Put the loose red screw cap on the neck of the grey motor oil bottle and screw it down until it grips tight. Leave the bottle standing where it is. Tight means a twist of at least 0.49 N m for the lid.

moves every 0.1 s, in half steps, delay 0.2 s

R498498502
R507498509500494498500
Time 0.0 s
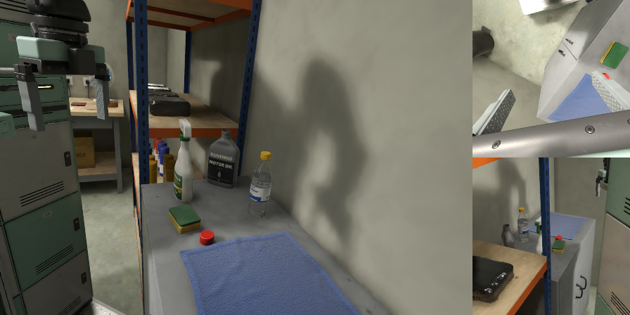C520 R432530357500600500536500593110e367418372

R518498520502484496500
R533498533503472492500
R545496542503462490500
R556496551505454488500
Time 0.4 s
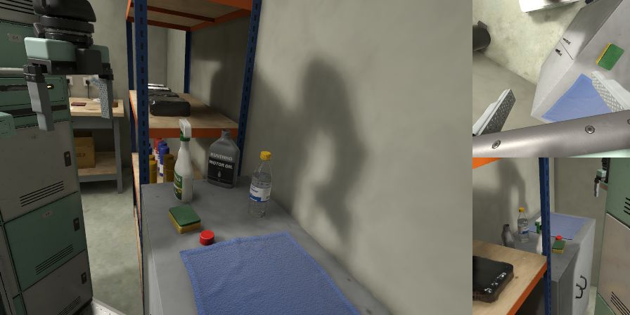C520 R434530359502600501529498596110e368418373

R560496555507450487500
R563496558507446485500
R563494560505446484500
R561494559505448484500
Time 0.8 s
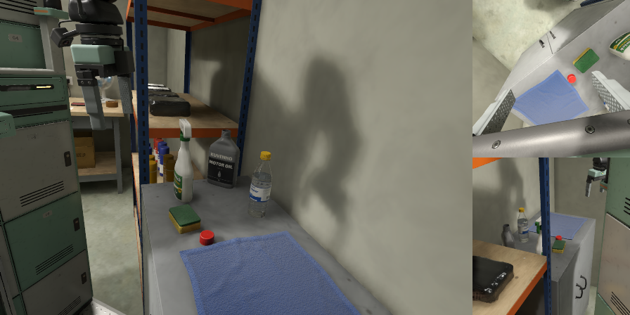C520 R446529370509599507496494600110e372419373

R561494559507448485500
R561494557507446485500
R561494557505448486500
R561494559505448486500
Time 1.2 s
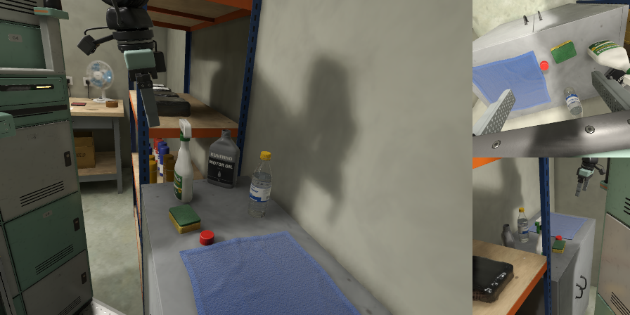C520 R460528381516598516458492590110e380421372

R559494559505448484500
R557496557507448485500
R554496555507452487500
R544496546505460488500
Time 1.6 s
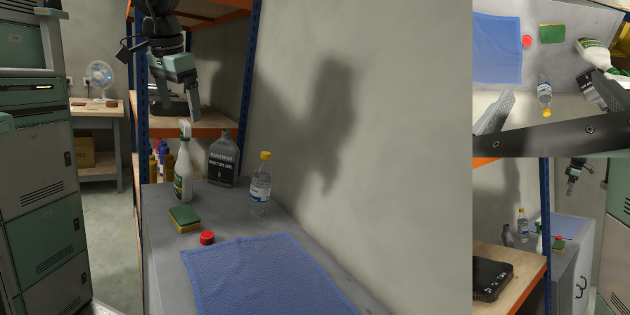C520 R473527393518595526426496567110e390425370

R533494535503468490500
R520496524502480494500
R507498511
R500498504
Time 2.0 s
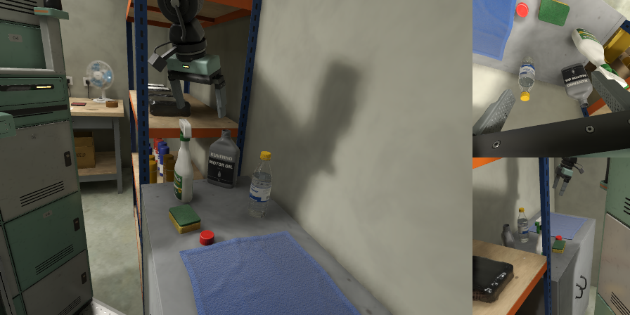C520 R482527402516593533410500544110e399430367

R498498502500500500500
hold
R500510498498496500500
R502528494494488499492
R505552490490480499500
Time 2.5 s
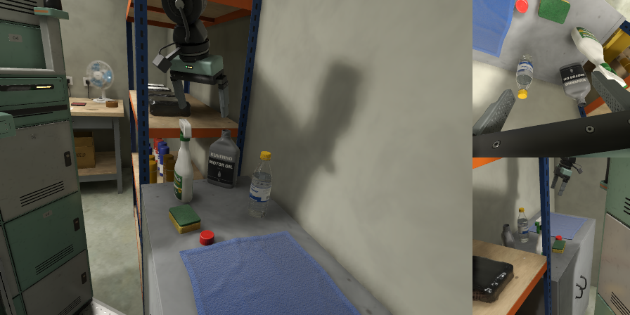C520 R483527403516593534410500543110e400431367

R507570489488474499486
R509584485486470499500
R510592481484466499480
R510598481484464499500
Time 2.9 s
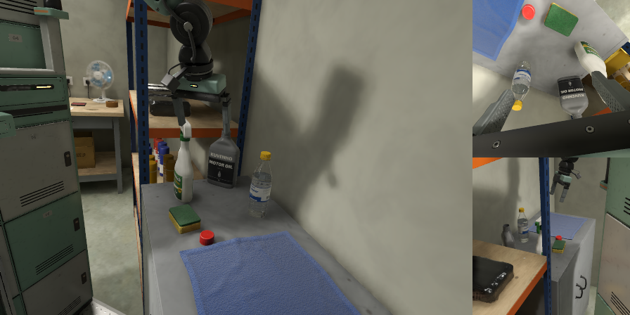C520 R484539400511595529404502528099e407436366

R512598481484464499494
R514598481482464498500
R512598481482464500494
R512598481482464500500
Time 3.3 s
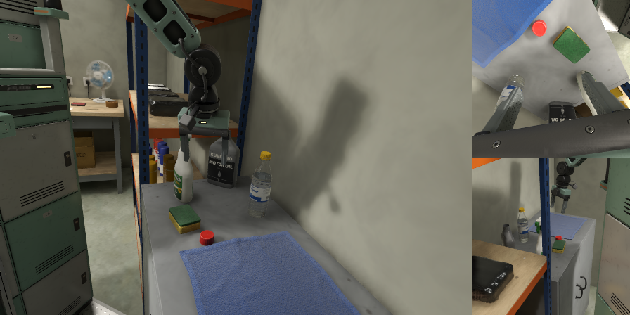C520 R487560396505598520400505502084e419446366

R514598479484464499494
R511590483484466499500e542562524
R510588481484468499500e538562527
R509572487488472499500
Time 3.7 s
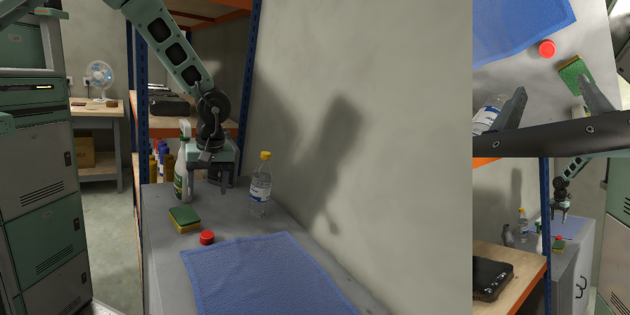C520 R490581391501600509403503475072e430460368

R509556487490478499500
R505532492492486497500
R500512498496494498497
R498500502500500500497
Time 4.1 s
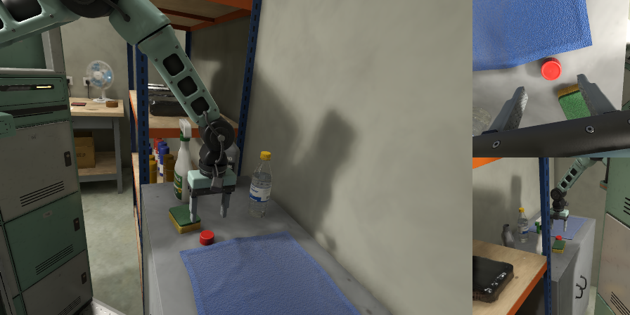C520 R492595388499600501409500457072e437472372

R498498502500502500497
R498498502500500500500
hold
hold
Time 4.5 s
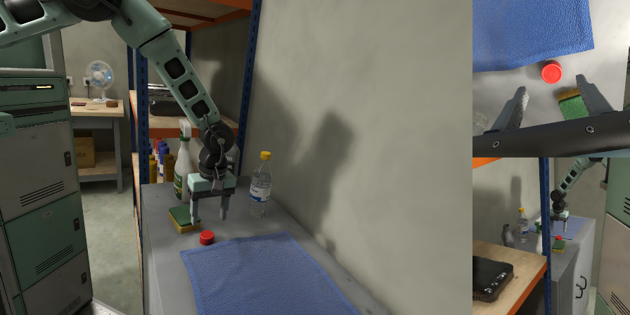C520 R492596388500600500410500457069e438473373

hold
hold
hold
R496496502
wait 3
R498532500500500500495
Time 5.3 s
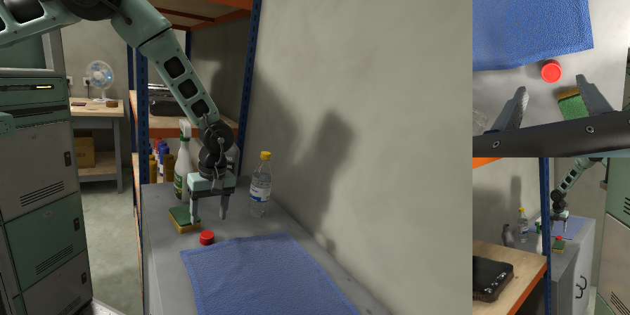C520 R492596388500600500410500456069e437473373

R498564498
R498572498
R500550500
R498532500
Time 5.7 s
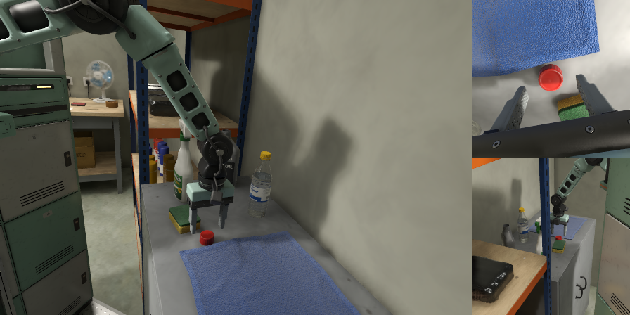C520 R492604388500600500410500456066e440478373

R498520500
hold
R498502502
hold
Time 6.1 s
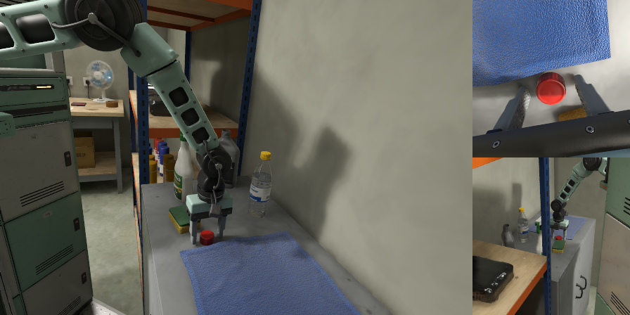C520 R492611388500600500410500456064e442484373

R498498502500500500460
R498498500500500500460
R498498500500500500460
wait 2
R500498502500500500460
hold
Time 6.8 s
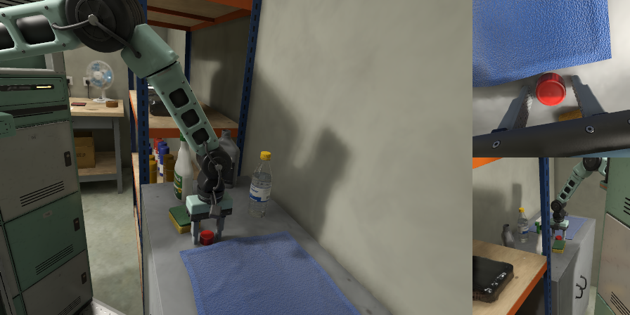C520 R492611388500600500410500456040e442485373

hold
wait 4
R498476502
R498452504500496498500
R501426514500490498500
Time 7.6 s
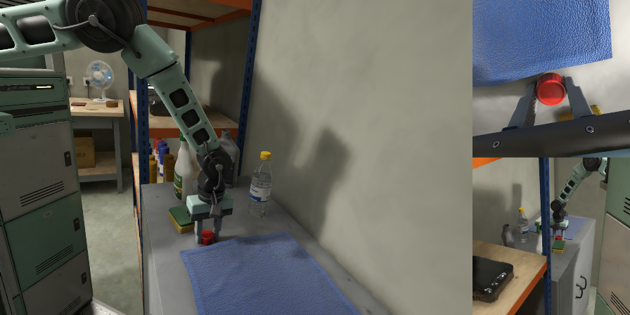C520 R492611388500600500410500456038e442485373

R502416526498486500500
R506408545498480500500
R507410557498476498500
R510408567498474498500
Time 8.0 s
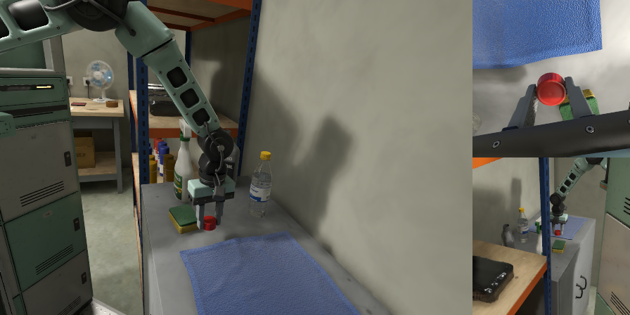C520 R493598390501600500413500451038e438475374

R510410571498474498500
R510410575498474498500
R510412571496474498500
R510412573496474498500e481474539
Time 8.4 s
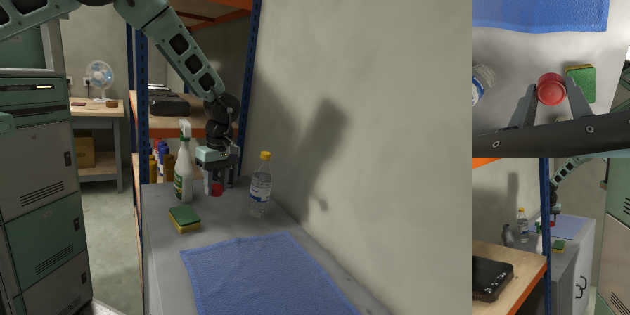C520 R495579404502600499423501436038e434465379

R512412573498474498500e481478539
R508420575498474498500e485484535
R503426581498474496500
R497442588496474496500
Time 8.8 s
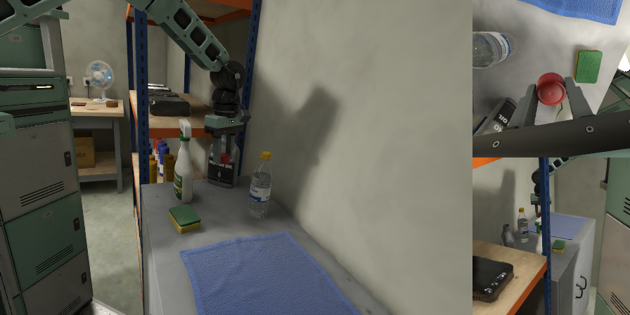C520 R498561418504600497436500423038e430460386

R490458595496474496500
R481478603499476494500
R475490606499478492500
R472494612499478492500
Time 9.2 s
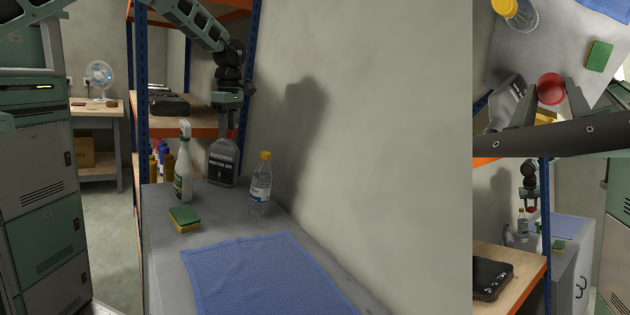C520 R498549436507600496452500412038e428459395

R473494610497476494500
R475494606497478494500
R476496598499480494500
R479496581501484494500
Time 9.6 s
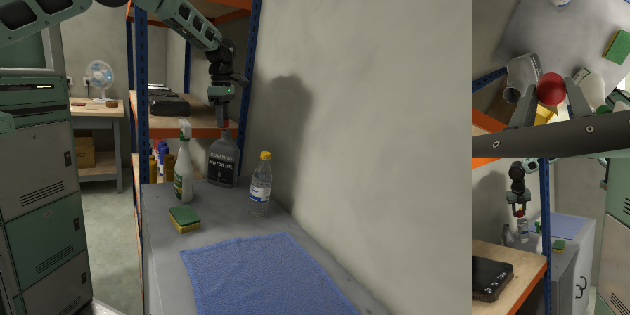C520 R493547459513599496467500405038e425462408

R485496559500488496500
R491496531
hold
R498498500500498500500
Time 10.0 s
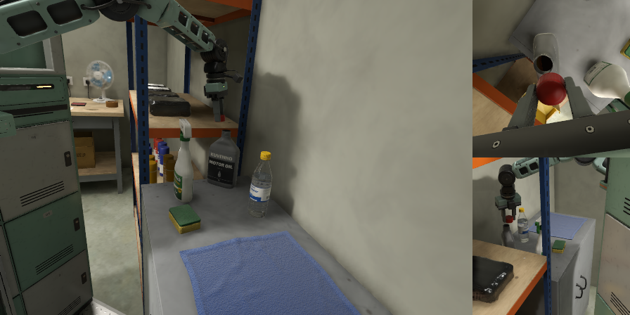C520 R490547476517599497479500402038e423467418

hold
hold
hold
hold
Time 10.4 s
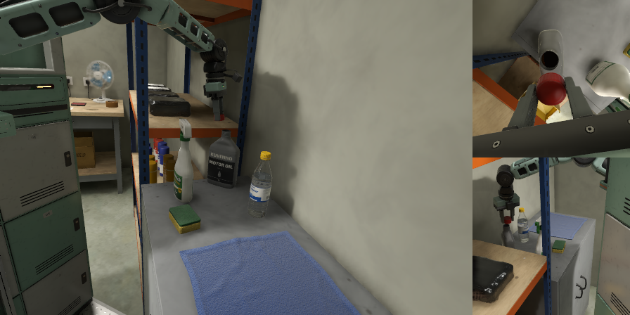C520 R489547478517599497481500402038e423467419

hold
R498500498
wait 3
R514514497
R529532494
R529538492
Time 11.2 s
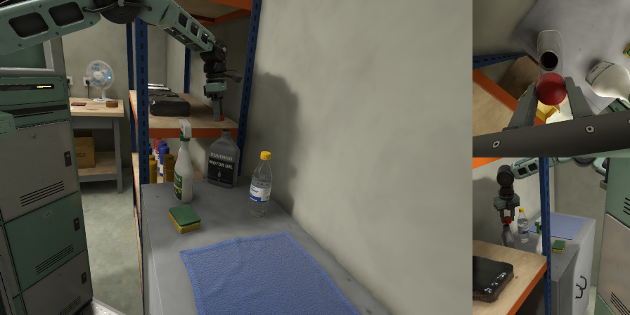C520 R489547477517599497481500402038e423467419

R518528496
R510518497
R508510499
R506504499
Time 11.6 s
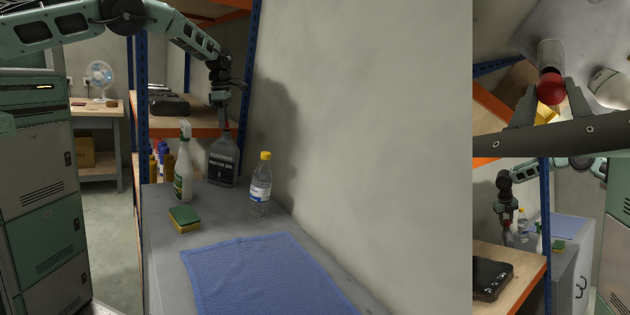C520 R495554476517599497481500402038e427474420

R506500499
R504502498500500502500
R500506500501500508500
R498510500503500516500
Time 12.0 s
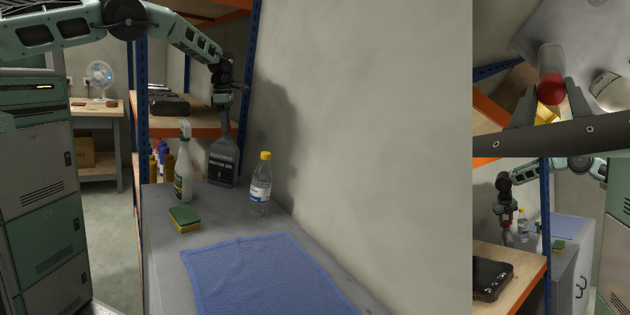C520 R497555476517599497481500402038e428476420

R498512500504502520500
R498512502504502518500
R496512500503500514500
R496510500
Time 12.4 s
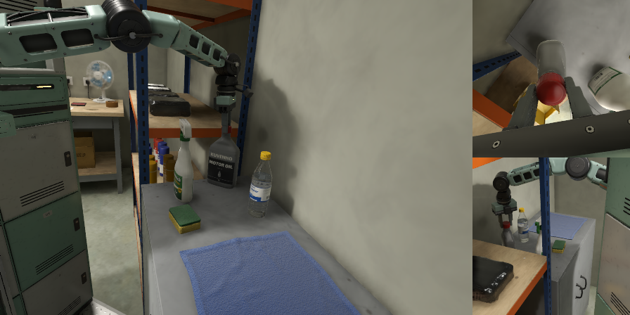C520 R497557476507600499480500402038e430484421

R498506500
hold
hold
R496508502500546500500
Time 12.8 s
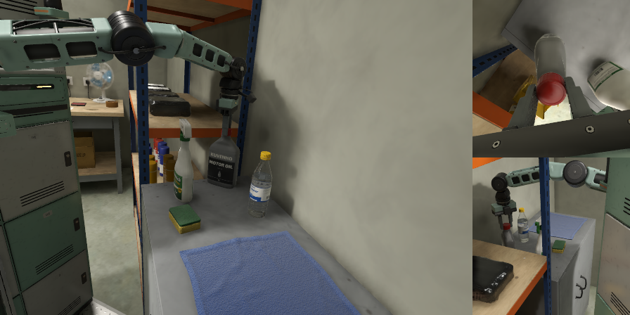C520 R497559476500600500480500402038e431490422

R496514502500592500500
R496514502500614500500
R496514500500618500500
R496514500500618500500
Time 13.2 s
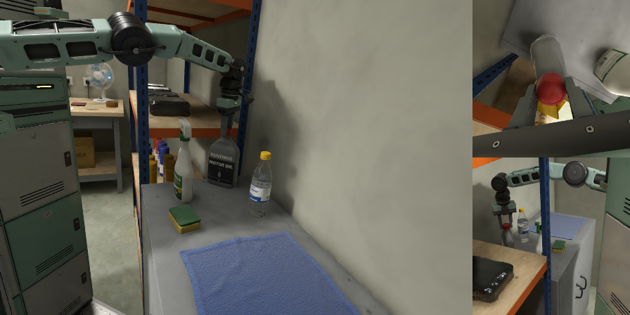C520 R497559476500600500451500413038e431490423

R496514500500616500500
R496514500498618500500
R496514500498618500500
R496514500498618500500
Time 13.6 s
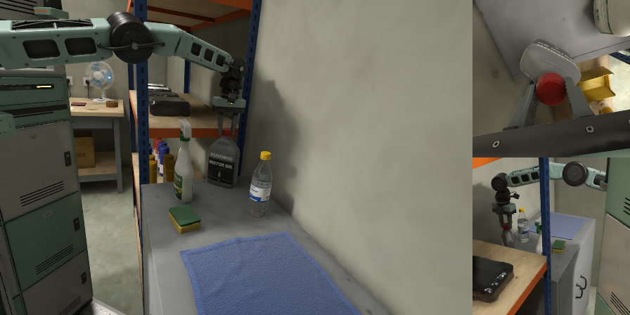C520 R497559476500600501403500477038e430489424

R496516500500618500500
R496518500500618500500
R496522498498618500500
R494526498500618502500
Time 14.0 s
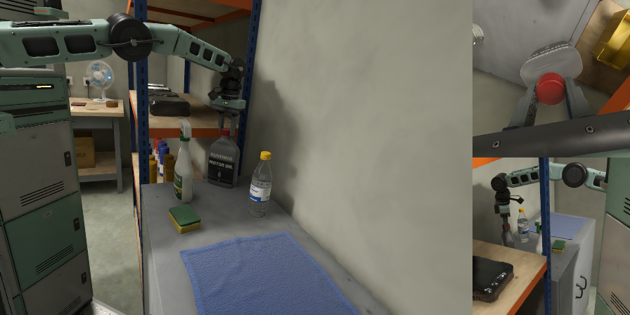C520 R497560476500600501418500557038e429489425

R494530498500618502500
R494534498500618502500
R494538498500618502500
R492542497500618502500
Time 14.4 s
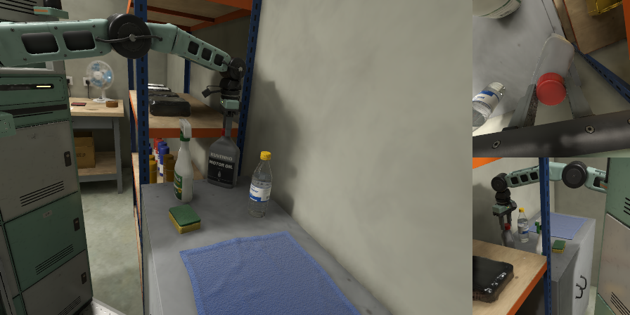C520 R497560476501600500487500599038e428488427

R492544495500620502500
R492546495500618502500
R492546495500612502500
R492546495500586504500
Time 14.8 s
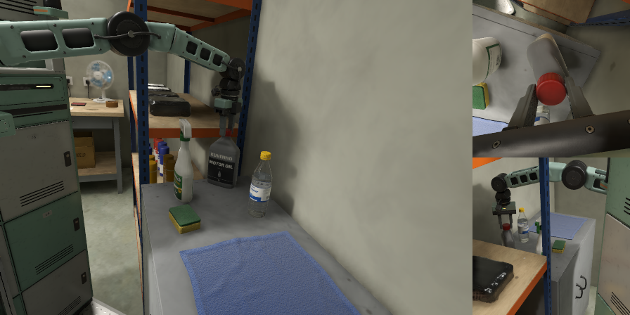C520 R497560475501600500565499576038e426488429

R492546495498560504500
R492546495498544504500
R492546495498540504500
R492546495498540504500
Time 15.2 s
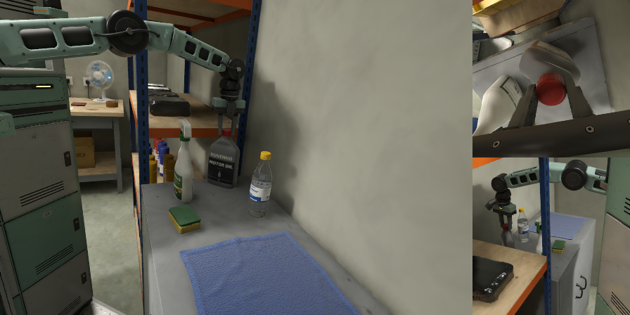C520 R497560475502600501597498524038e425488430

R492546495500542504500
R492544497500542502500
R494544498498540502500
R494542498498526502500
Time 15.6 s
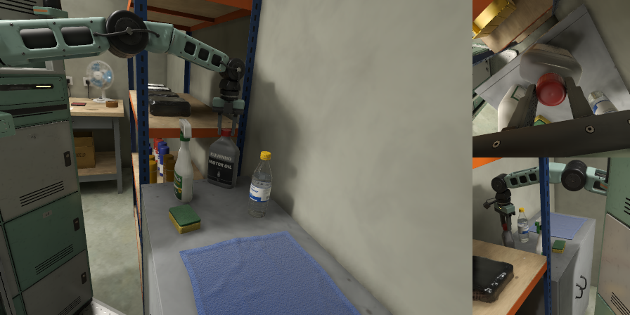C520 R497560475501600501600499498039e425488431

R494542496498512502500
R494540496
hold
hold
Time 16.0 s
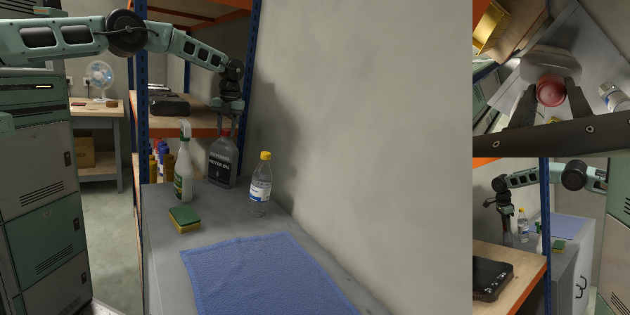C520 R497561475501600501598499481038e424487431

R496530498498502502500
R496520498498500502500
R498510500
R498502500498500502537
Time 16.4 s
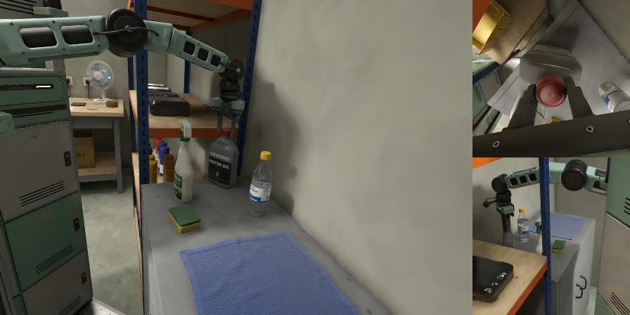C520 R497561475501600501598499481038e425488431

R498500500
R498498500
hold
hold
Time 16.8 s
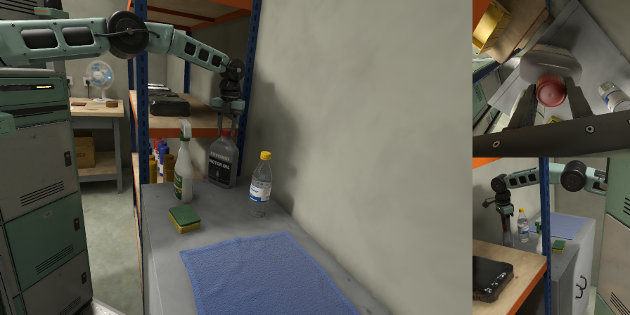C520 R497561476501600500598499481038e425488431

hold
hold
R498494500
R498484500
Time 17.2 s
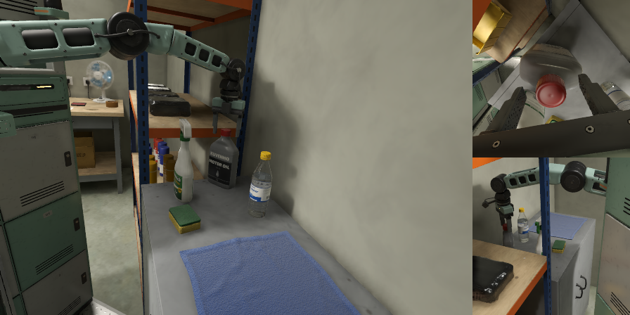C520 R497560476500600500598500481075e425489431

R498456500
R496432498
R485422491
R473424484
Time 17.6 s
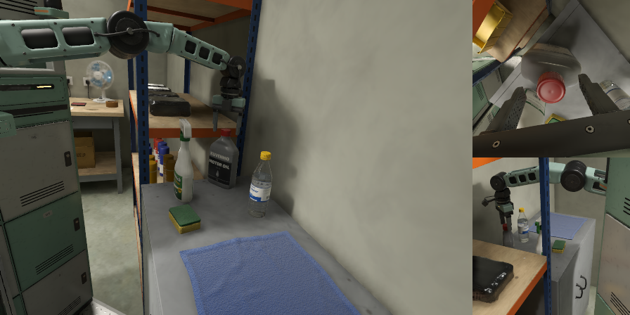C520 R497557476500600500598500481075e425488431

R467426481
R469432481
R481456488
R490484495
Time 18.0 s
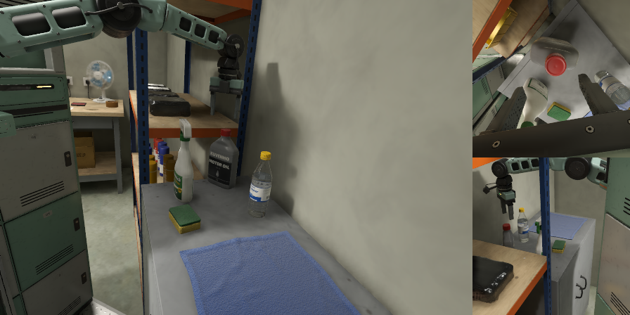C520 R493541473500600500598500481075e420473429

hold
hold
hold
hold
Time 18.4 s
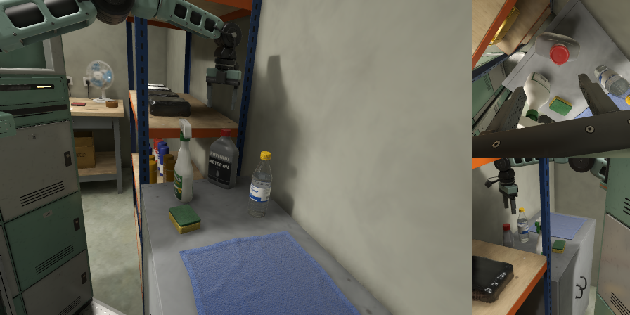C520 R490535471500600500598500481075e417468428

hold
hold
hold
hold
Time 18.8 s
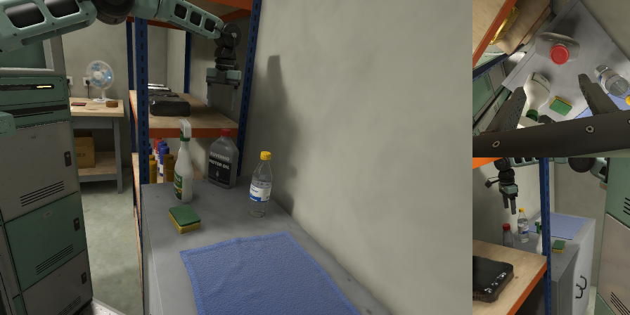C520 R490536471500600500598500481075e417468428

hold
hold
hold
hold
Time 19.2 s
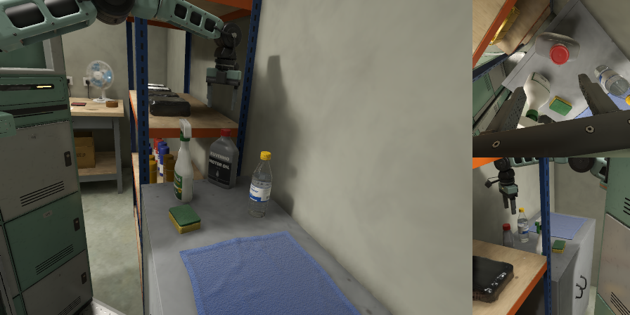C520 R490536471500600500598500481075e417468428

done
